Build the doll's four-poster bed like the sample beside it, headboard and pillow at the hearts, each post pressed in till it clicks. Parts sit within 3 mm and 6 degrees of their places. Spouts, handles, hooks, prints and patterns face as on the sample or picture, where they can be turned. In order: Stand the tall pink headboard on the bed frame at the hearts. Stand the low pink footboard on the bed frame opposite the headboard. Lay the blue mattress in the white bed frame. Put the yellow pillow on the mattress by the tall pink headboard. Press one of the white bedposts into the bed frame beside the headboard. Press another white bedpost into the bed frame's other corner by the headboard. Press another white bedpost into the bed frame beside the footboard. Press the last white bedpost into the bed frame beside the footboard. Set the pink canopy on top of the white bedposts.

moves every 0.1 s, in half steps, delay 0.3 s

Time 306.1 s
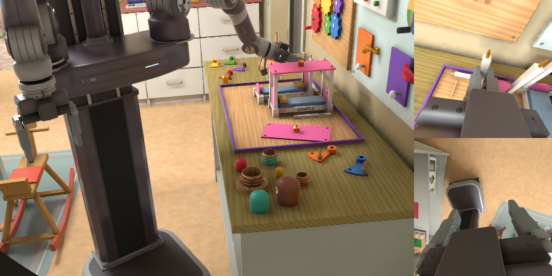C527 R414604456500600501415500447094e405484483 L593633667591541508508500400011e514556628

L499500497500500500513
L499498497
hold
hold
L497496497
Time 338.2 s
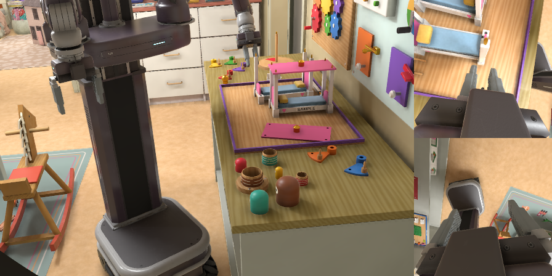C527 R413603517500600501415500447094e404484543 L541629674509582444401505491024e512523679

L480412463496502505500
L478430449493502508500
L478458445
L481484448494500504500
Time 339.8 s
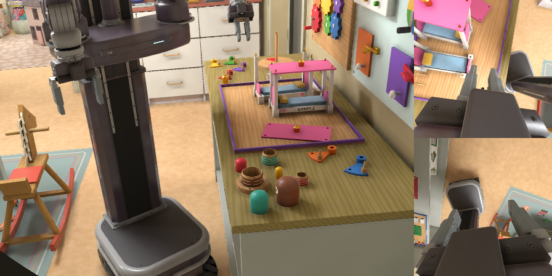C527 R413604519500600501415501447094e404484547 L533604661505581441400500492024e507497673

B448530500
B446532500
B448531501
B452528501
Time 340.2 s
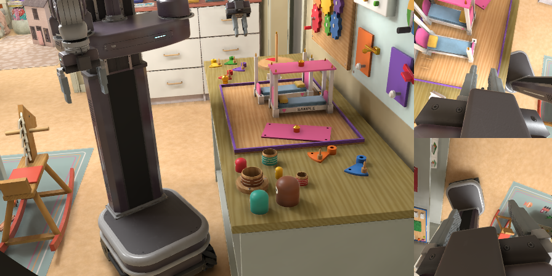C527 R412604539500600501415500447094e403484563 L532604682505580441400500491024e506497689

B459523500
B469518500
B480511500
hold
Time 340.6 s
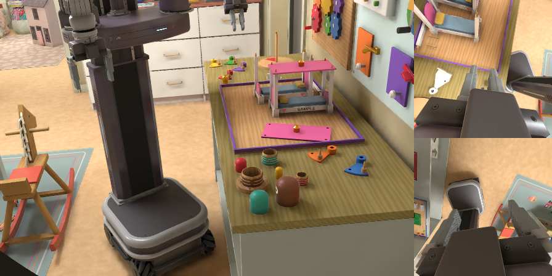C527 R412603564500600500415500447094e403484588 L531605707505580440400500491024e506497715

hold
hold
hold
hold
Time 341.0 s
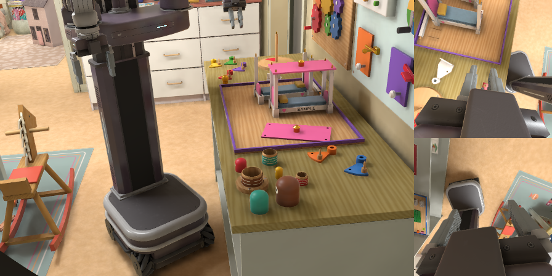C527 R411604572500600501415500447094e402484598 L531604715505580441400500491024e505497725

hold
hold
hold
L500498496500500500495
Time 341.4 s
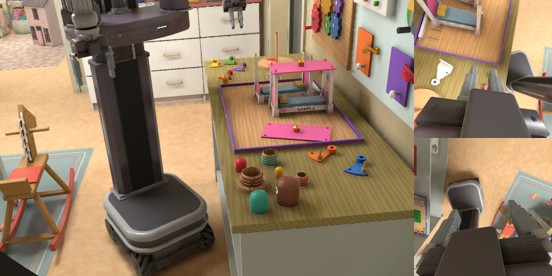C527 R411603572500600501415500447094e402484598 L531604715505580441400500491024e505497725

L505504493
L514512490
L532522482504500501500
L549532476505500504500
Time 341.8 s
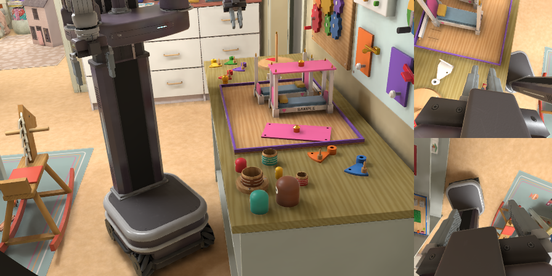C527 R411604571500600501415500447094e402484598 L531605714505580440400500491019e505497725

L567542469509500505500
L579548465512500507500
L583552460516500508500
L583552460517500506500
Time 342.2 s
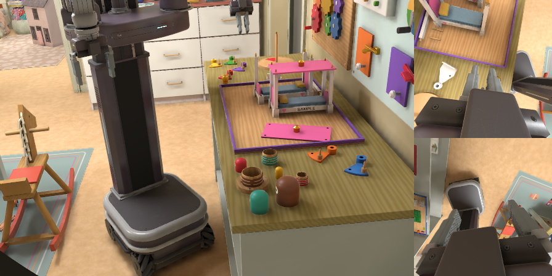C527 R411604571500600501415500447094e402484598 L541612709503582443400497492019e514503722

L585552461518502502500
L585552461518502498500
L585552461519502494500
L587552462520502492500
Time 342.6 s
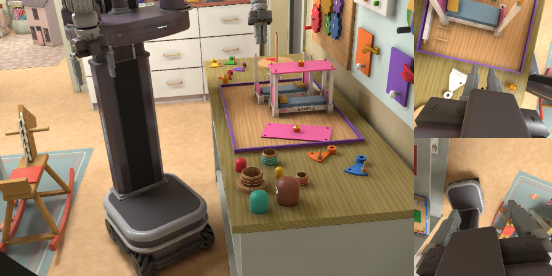C527 R411604571500600501415500447094e402484598 L559623701497589454401493492019e528512714

L587552462519502488500
L588552464519500483500
L588552464520500480500
L590552465521502478500
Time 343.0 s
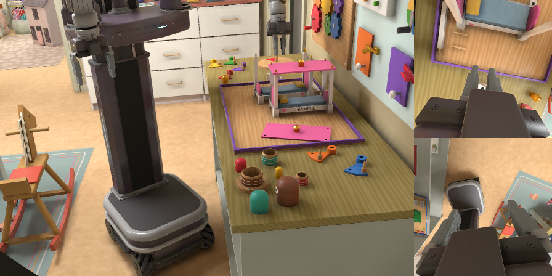C527 R411604571500600501415500447094e402484598 L575633693499594465400497494019e536520706

L583552466518502481500
L576552468514500484500
L558546475509498488500
L538538484
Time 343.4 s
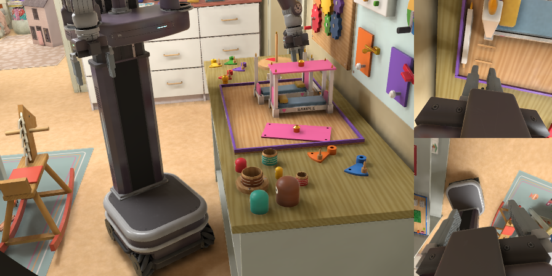C527 R412604571500600501415500447094e402484598 L595647684512597479401511496019e545536693

L519530494501500496500
L505522498
L500510500
hold
